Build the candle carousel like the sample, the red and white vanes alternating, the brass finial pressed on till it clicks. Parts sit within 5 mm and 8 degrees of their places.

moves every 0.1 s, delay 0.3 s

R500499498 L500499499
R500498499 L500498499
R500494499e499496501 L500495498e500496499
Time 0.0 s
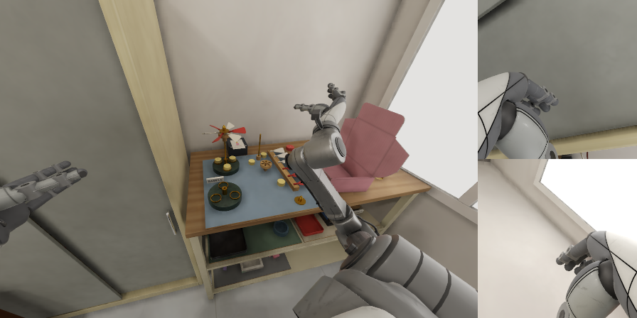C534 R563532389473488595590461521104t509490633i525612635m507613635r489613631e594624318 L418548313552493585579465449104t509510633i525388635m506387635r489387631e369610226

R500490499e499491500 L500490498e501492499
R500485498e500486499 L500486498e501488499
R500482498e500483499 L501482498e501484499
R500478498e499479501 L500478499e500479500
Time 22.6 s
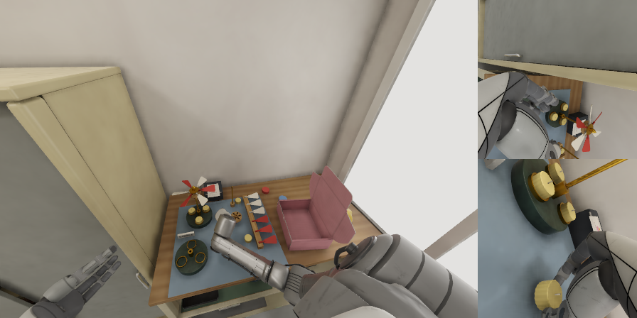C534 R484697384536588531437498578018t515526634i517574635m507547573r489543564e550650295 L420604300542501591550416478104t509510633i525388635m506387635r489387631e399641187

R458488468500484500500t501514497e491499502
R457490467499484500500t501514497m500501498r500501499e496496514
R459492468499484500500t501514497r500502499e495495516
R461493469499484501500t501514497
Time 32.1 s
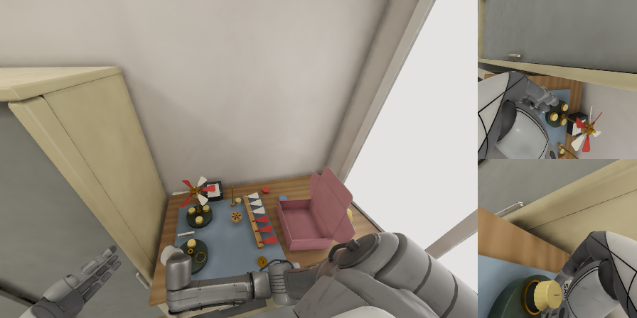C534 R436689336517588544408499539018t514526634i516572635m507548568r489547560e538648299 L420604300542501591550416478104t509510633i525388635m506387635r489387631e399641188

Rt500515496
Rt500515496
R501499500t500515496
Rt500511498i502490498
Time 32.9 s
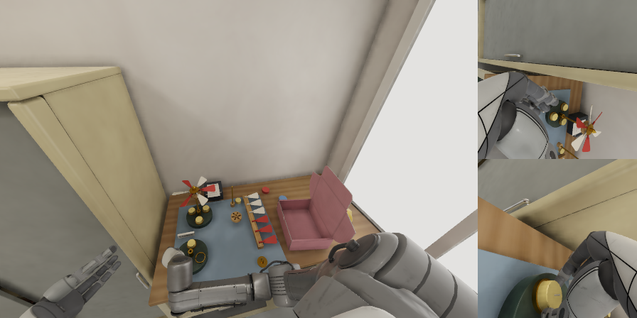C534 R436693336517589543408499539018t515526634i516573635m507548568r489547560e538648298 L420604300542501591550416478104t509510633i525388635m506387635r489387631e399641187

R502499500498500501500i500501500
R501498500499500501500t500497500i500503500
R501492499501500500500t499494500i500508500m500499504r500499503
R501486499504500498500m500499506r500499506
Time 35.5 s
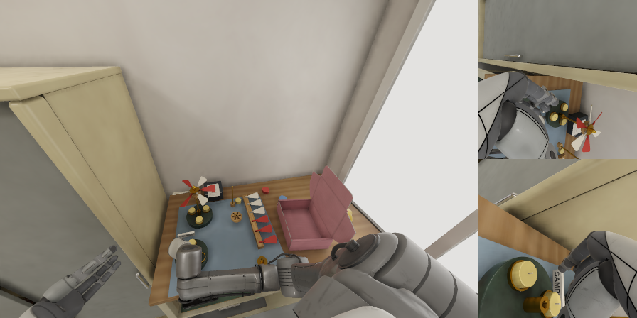C534 R445683342516588544407499536058t510500634i516602637m507547580r489543571e545647303 L420604300542501591550416478104t509510633i525388635m506387635r489387631e400641188

R538487537501494500500t502510490i500490493
R537488538500494500500t502510492i500490490
R536487540500493500500t502510496i500491492
R535487540501493501500t501507499i501491495
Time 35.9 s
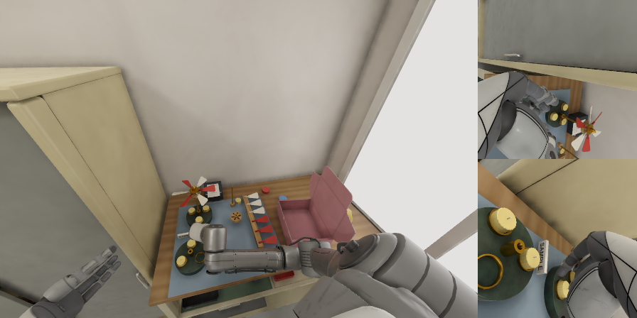C534 R462678357512588546404498528039t513514628i516592633m507547580r489543571e563640313 L420604300542501591550416478104t509510633i525388635m506387635r489387631e399641187

R534486541501494501500i501490498
R532486542501494500500t500502500i501490500
R530485543501494500500t501502500i501495500
R528485545501494500500t501503500i501495500
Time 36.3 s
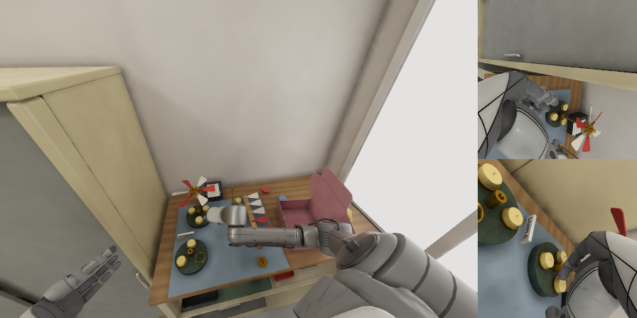C534 R476673374507588548402497518022t515525622i517579624m507547580r489543571e580628323 L420604300542501591550416478104t509510633i525388635m506387635r489387631e399641187

R525484546500493500500t500504500
R520484546500493500500t501505500
R516483547501494500500t500501500
R508482546501495500500t500504499i500495499m500500499r500500499
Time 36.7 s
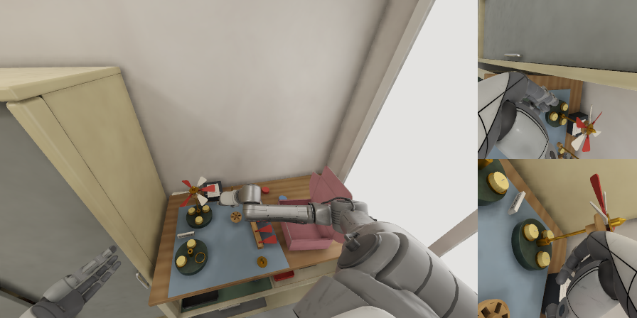C534 R488667393502587549400497509016t516527622i518571624m507547580r489543571e591612332 L420604300542501591550416478104t509510633i525388635m506387635r489387631e399641187

R500483543500496500500t500501500i499500500m500500501r500500501
R493489531t500504499i500498499m500500499r500500499
R490495518500499500500t500501500i500502500m500500501r500500501e481491514
R492499506e488497507
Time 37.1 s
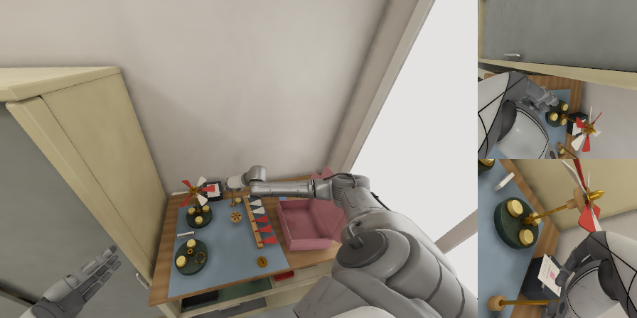C534 R493661414498587550400497500010t517531622i518567623m507547579r489543571e591595343 L420604300542501591550416478104t509510633i525388635m506387635r489387631e399641187

Re494499503
R500499498
hold
hold
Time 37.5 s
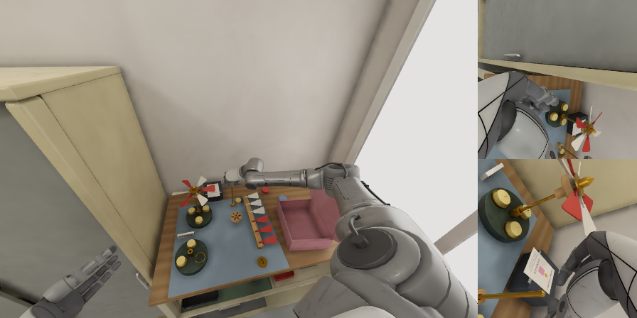C534 R491659421497587550400497499009t517533622i518569623m507547580r489543572e585589349 L420604300542501591550416478104t509510633i525388635m506387635r489387631e399641187

hold
R499499498
hold
hold
R500499498
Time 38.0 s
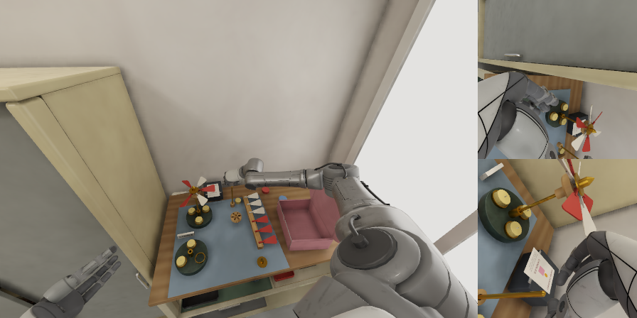C534 R491659421497587550400497499009t517533622i518569623m507547580r489543572e585589349 L420605300542501591550416478104t509510633i525388635m506387635r489387631e399641187

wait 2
R500508499
R500517498
R500519498
R500515499
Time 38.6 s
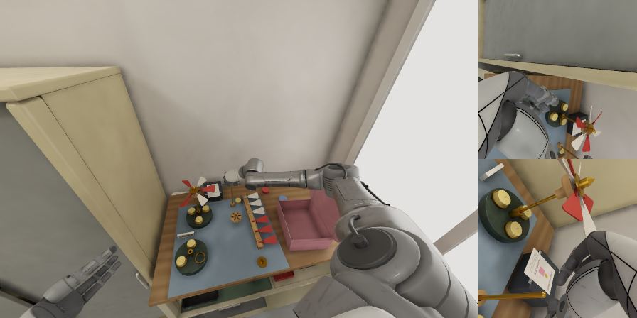C534 R490659421497587550400497499009t517533622i518569623m507547580r489543572e585589349 L420604300542501591550416478104t509510633i525388635m506387635r489387631e399641187

R500508499
R500503498
R500499498501500500500
hold
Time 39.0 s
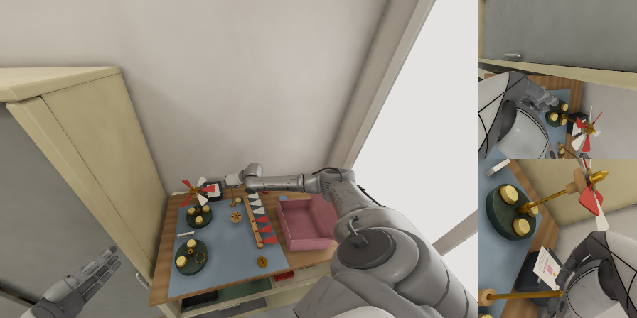C534 R490667421497587550400497499009t517533622i518569623m507547580r489543572e583593348 L420605300542501591550416478104t509510633i525388635m506387635r489387631e399641187

hold
hold
hold
Rt500503500i500497500
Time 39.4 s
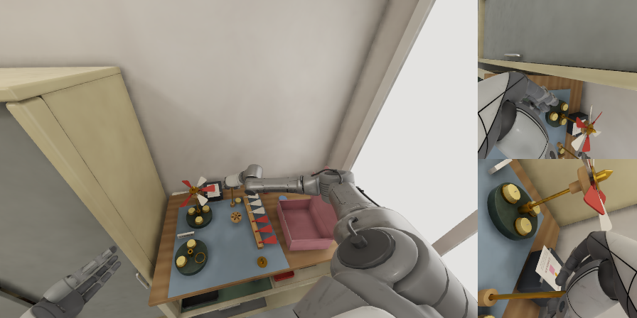C534 R490668421497586550400497499009t517533622i518569623m507547580r489543572e583594347 L420605300542501591550416478104t509510633i525388635m506387635r489387631e399641187

Rt501504500i500496500
Ri500496500
Rt500504500i500496500
Rt501504500i501496500
Rt501504500i501495500
Rt501504500i501495500
Rt501504500i500495500
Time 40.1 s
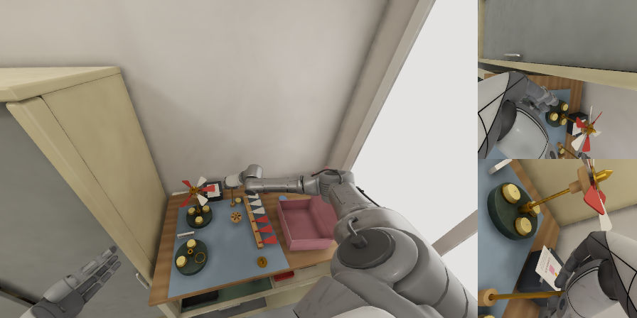C534 R490668421497586550400497499003t517537622i518565624m507547580r489543572e583594347 L420604300542501591550416478104t509510633i525388635m506387635r489387631e399641187

Rt500501500i500498499r500500499
Rt500505498i501494497m500500497r500500497
Rt501510496i502490494
Rt501511495i502490494m500500496r500500497
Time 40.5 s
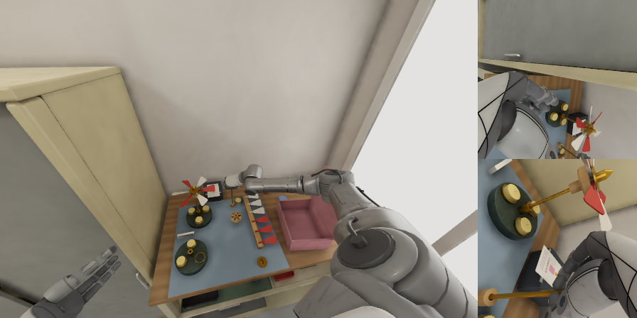C534 R490668421497586550400497499000t518541622i519561624m507547580r489543572e583594347 L420604300542501591550416478104t509510633i525388635m506387635r489387631e399641187

Rt501512496i502489495m500500497r500500497
Rt501511496m500500497r500500497
Rt501511496i501490495m500500497r500500497
Rt501511496m500500497r500500497
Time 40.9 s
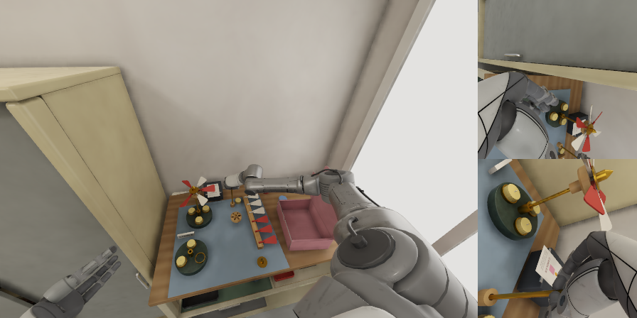C534 R490668421497586550400497499000t518542622i520560623m507547577r489543569e583594347 L420605300542501591550416478104t509510633i525388635m506387635r489387631e399641187

Rt501511496m500500497r500501497
R500497499t501511496m500500497r500501497
R500494499t501511496m500500497
R500490498t501511495m500501497r500501498
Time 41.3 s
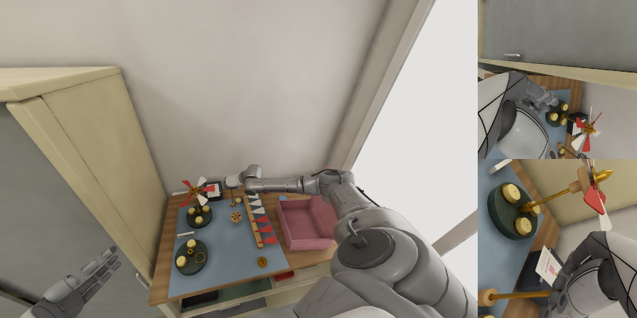C534 R490668421497586550400497499000t518542622i519560623m507547573r489543565e583594347 L420604300542501591550416478104t509510633i525388635m506387635r489387631e399641187

R500485498t501511495
R499480495t501511495m500501498r499501499
R497477490t501511496r499502499
R495475480t501511496
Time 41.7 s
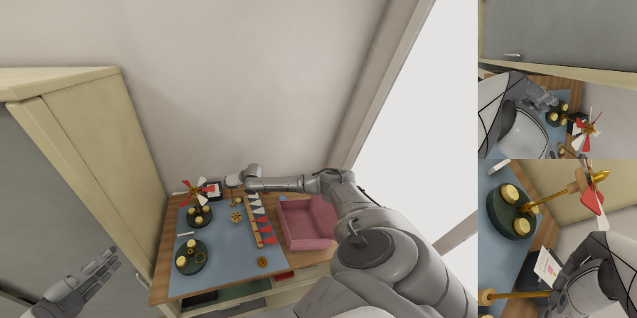C534 R490666421497586550400497499000t518542622i519559623m507547569r489545562e583593348 L420605300542501591550416478104t509510633i525388635m506387635r489387631e399641187

R492476467500499500500t501511496
R489477457500498500500t501511495
R485480451500498500500t501511495
R481484448499498500500t501511495
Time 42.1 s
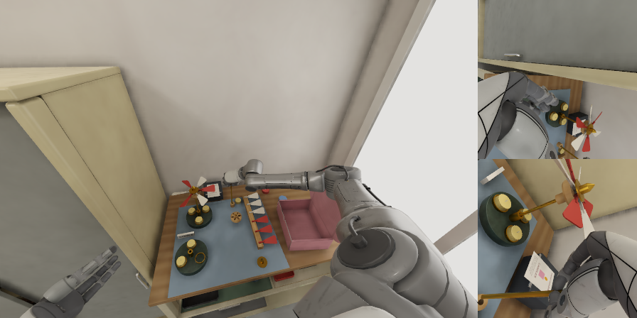C534 R489657417497586550400497499000t518542622i519559623m507548567r489547560e587590347 L420604300542501591550416478104t509510633i525388635m506387635r489387631e399641187

R478487448499497500500t501511496
R476488449500497500500t501511496
R474489449500498500500t501511496
R472491450500498500500t501511495
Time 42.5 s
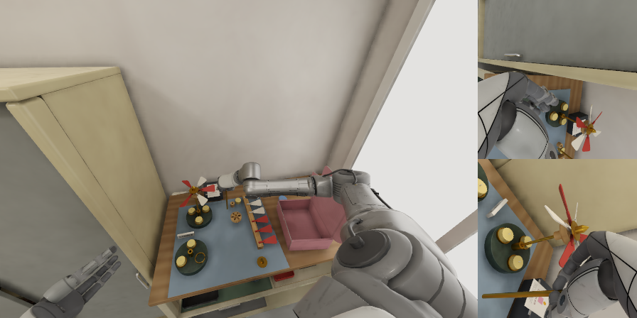C534 R483649398495586550400497496000t518542622i519560623m507548567r488547560e591593344 L420604300542501591550416478104t509510633i525388635m506387635r489387631e399641187

R470492452500497500500t501511495
R468493452t501511495
R466495453499498500500t500511496
R465498455499497500500t500511496
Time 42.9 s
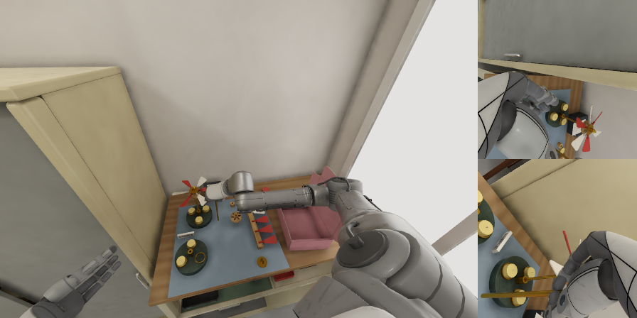C534 R472645377494586550400497493000t518542622i519559623m507548567r488547560e587600343 L420605300542501591550416478104t509510633i525388635m506387635r489387631e399641187

R465502458500497500500t500511496
R467506463t500511495
R472510471500499501500t500511495
R481511480t500511495e478513495
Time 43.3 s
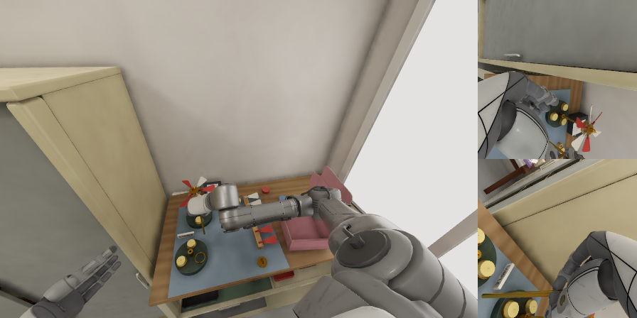C534 R458643357492587549401497489000t518542622i519559623m507548567r488547560e573610343 L420605300542501591550416478104t509510633i525388635m506387635r489387631e399641187

R490511488500499500500t500511495e488507497
R496507495t500511495
Rt500511496
Rt500511496
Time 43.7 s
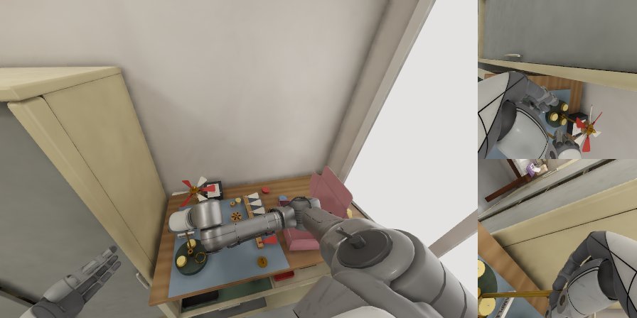C534 R446647345491586550401497487000t518542622i519559623m507548567r488547560e559619340 L420604300542501591550416478104t509510633i525388635m506387635r489387631e399641187

Rt500511495
Rt500511495
Rt500511495
Rt500511495
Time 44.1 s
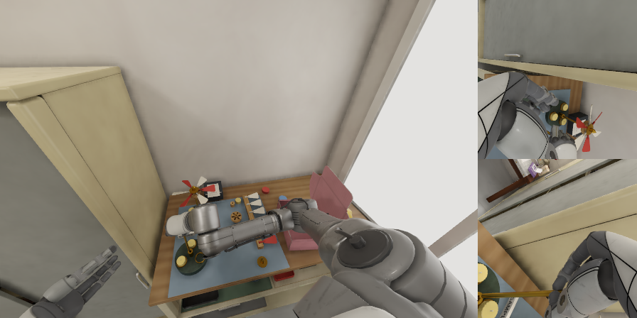C534 R444649344491586549401497487000t518542622i519559623m507548567r488547560e558620339 L420604300542501591550416478104t509510633i525388635m506387635r489387631e399641187

R502499500t500511495
Rt500511495
Rt500511495
Rt500511495
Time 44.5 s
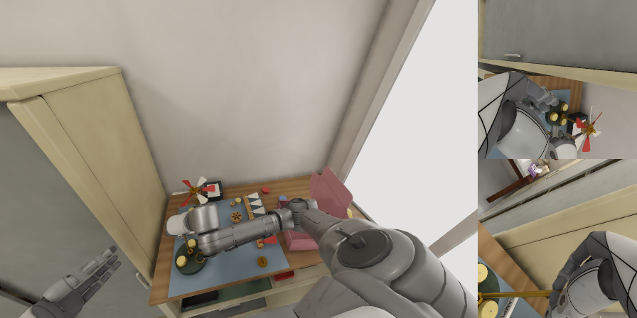C534 R444649344491586549401497487000t518542622i519559623m507548567r488547560e558620339 L420604300542501591550416478104t509510633i525388635m506387635r489387631e399641187

Rt500511495i502490495
R501499499t500511495
R502502500t500511495
R504505501t500511496
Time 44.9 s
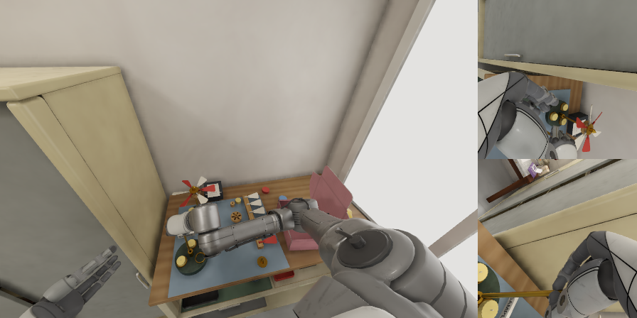C534 R445649344491586549401497487000t518542622i519559623m507548567r488547560e558620339 L420604300542501591550416478104t509510633i525388635m506387635r489387631e399641187

R503506500t500511496
R502506499t500511495
R501506499t500511495
R501506499t500511495
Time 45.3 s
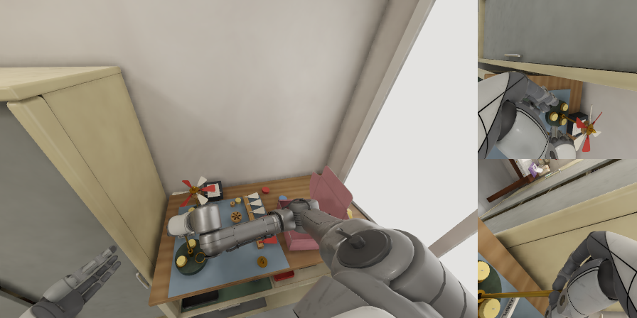C534 R445650344491586549401497487000t518542622i519559623m507548567r488547560e559620339 L420604300542501591550416478104t509510633i525388635m506387635r489387631e399641187

R501504499t500511495
Rt500511495
Rt500511495
Rt500511495
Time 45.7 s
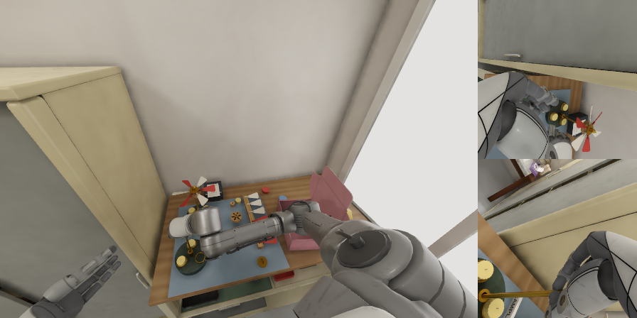C534 R446653344491586549401497487000t518542622i519559623m507548567r488547560e560621338 L420604300542501591550416478104t509510633i525388635m506387635r489387631e399641187

R500500499t500511495
R500505499501500500500t500511495
R500511498501500499500t500511495
R500514498501500499500t500511495
R500514498t500511495
R500508498t500511495
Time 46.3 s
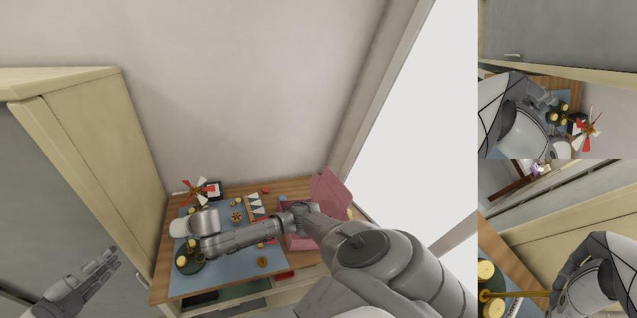C534 R445655344491586550401497487000t518542622i519559623m507548567r488547560e560622337 L420604300542501591550416478104t509510633i525388635m506387635r489387631e399641187

R501502499t500511495
R501499500t500511495
Rt500511495
Rt499508497i501493497
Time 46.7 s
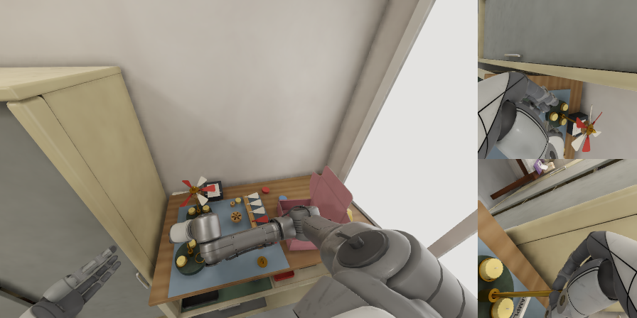C534 R445660344492586550401498487000t518542622i519559623m507548567r488547560e560625335 L420604300542501591550416478104t509510633i525388635m506387635r489387631e399641187

R501499500499500500500t500503499i501497499
R501499499498500500500t500499500i500501500
R501498499498500500500
R501498499498500500500
R501499500498500500500t500499500i500501500
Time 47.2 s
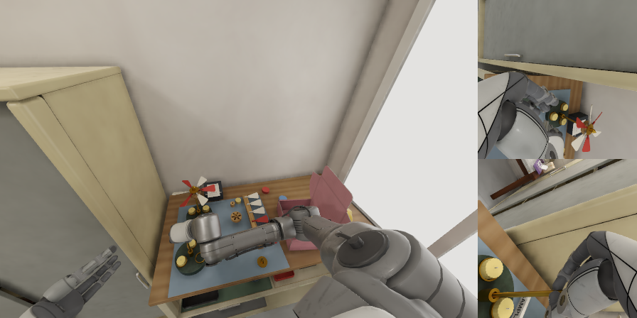C534 R445660344492586550401498487000t518542622i519560624m507548567r488547560e560624335 L420604300542501591550416478104t509510633i525388635m506387635r489387631e399641187

R501498500498500500500t500497500i500503500
R501491499501500500500t499493500i499507500m500499504r500499503
R501483498504500500500t499493500i499507500m500499506r501497507
R501481498504500500500m500500508r501497507
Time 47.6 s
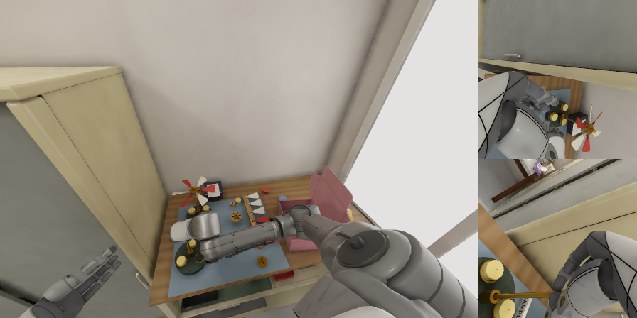C534 R445660344492588547401498487000t518540622i519561624m507548567r488547560e560624335 L420604300542501591550416478104t509510633i525388635m506387635r489387631e399641187

R500483499m500500507r500498507
R500489500m500500506
Rr500500503
hold
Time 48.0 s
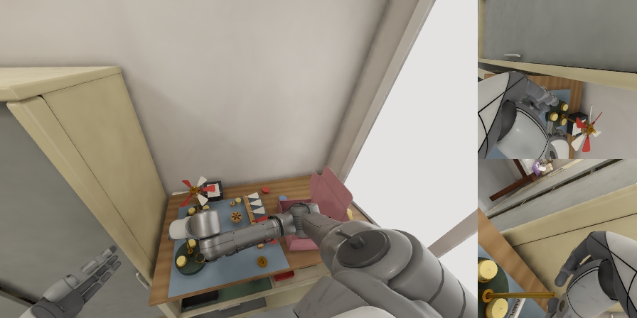C534 R445655344492586550401498487008t517533622i518569624m507547573r489544566e559622337 L420604300542501591550416478104t509510633i525388635m506387635r489387631e399641187

Rm500500501
hold
Rt499496503i499505504
Rt497485510i498519511
Rt494470512i498533511
Rt493465508i499535505
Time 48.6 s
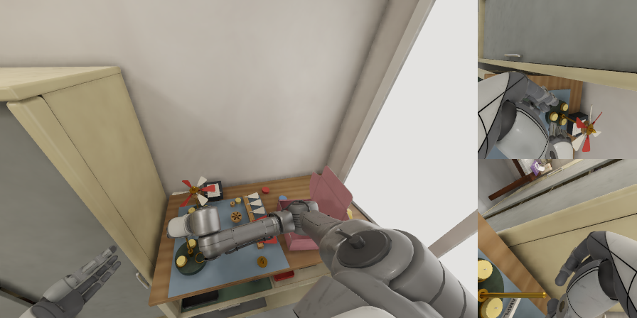C534 R445652344492586550401498487009t517533622i518569624m507547579r489544571e559621338 L420604300542501591550416478104t509510633i525388635m506387635r489387631e399641187

Rt495473501r500500501
hold
Rt499494498
hold
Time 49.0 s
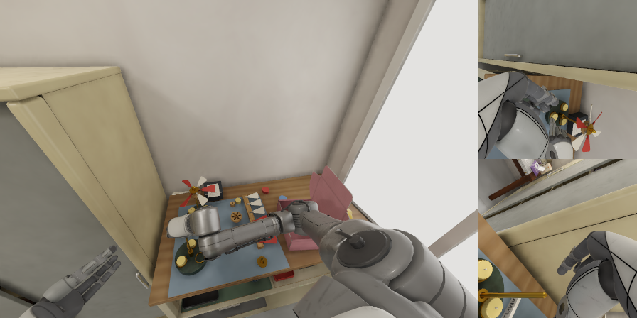C534 R445652344492586550401498487054t511504635i516603636m507547580r489544571e559621338 L420604300542501591550416478104t509510633i525388635m506387635r489387631e399641187

Ri500501500
hold
hold
R508495503t501505501i500498501
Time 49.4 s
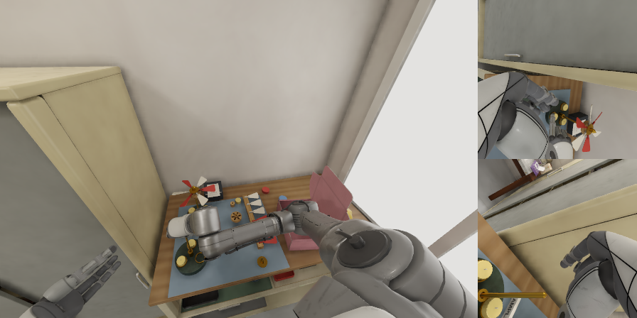C534 R445652344492586550401498487073t509490633i516611634m507547580r489544572e559621338 L420604300542501591550416478104t509510633i525388635m506387635r489387631e399641187

R516492509500502500500t501509501i500495501
R528498518501506500500t502511501i500492501
R536506525501510500500t502511500i500491500
R539513530501513500500t502510500i500491500
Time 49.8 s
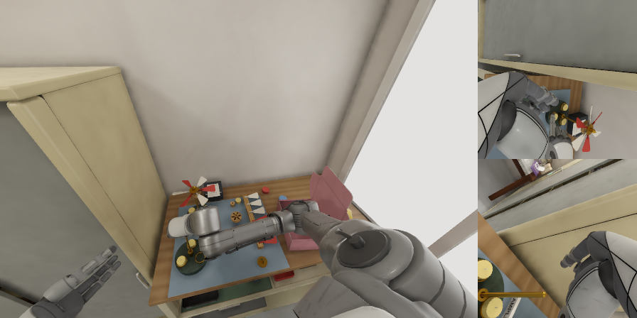C534 R446651345492586550401498487072t509491633i516612634m507547580r489544572e560621338 L420604300542501591550416478104t509510633i525388635m506387635r489387631e399641187

R538516533501515500500t502510500i500490500
R536519535502515499500t502510500i500490500e524500490
R534519536502515499500t501505500i500489500e520500491
R533520537502516499500t501504500i500495500e515502490
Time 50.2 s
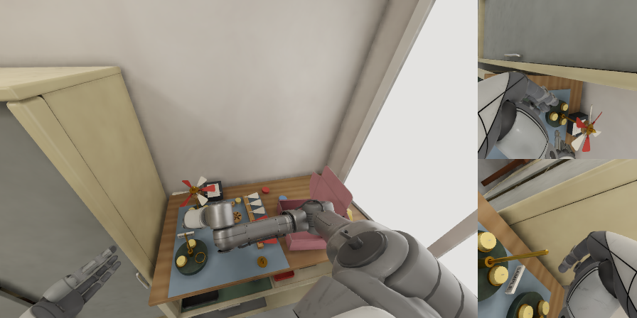C534 R460653355498586552400498500052t511505634i516600635m507547580r489544572e572620336 L420604300542501591550416478104t509510633i525388635m506387635r489387631e399641187

R532521538502516499500t500503500i500495500
R530521539502515499500i500497500
R528520540502515500500
R526521541501515500500t499497500
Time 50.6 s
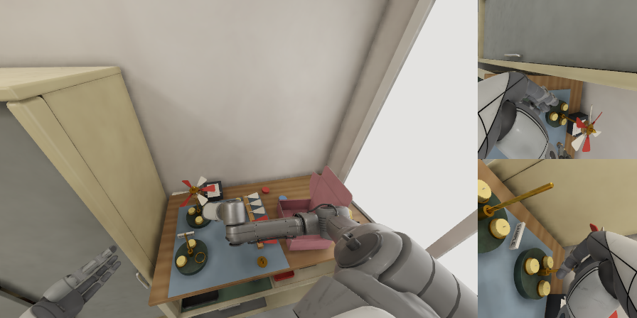C534 R475662370511585552403499522038t513513634i516588635m507547580r489544572e581620331 L420604300542501591550416478104t509510633i525388635m506387635r489387631e399641187

R525521542502515499500t500502500i501495500r500500499
R523521543502515499500t500499500i500499500
R520521544502516499500t500499500e483506504
R517520546502516500500t500501500
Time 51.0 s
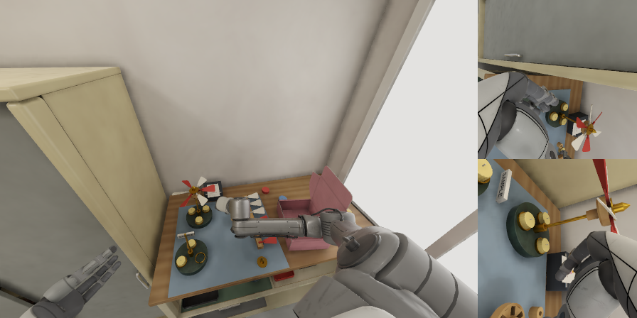C534 R488671388523584549410499543035t513515634i516585635m507547580r489544572e583622328 L420605300542501591550416478104t509510633i525388635m506387635r489387631e399641187

R513519548502515500500i500501500r500500501
R508519547501512500500
R503517544501510500500
R498512534501506500500
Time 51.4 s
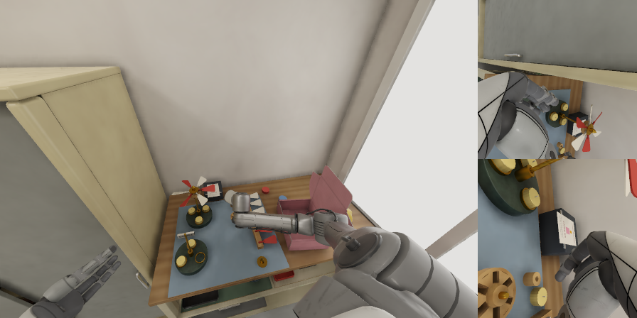C534 R498681407535583544422499563035t513515634i516584635m507547580r489544571e577624329 L420604300542501591550416478104t509510633i525388635m506387635r489387631e399641187

R494507522
R494502510501500500500
hold
R499498499501500500500
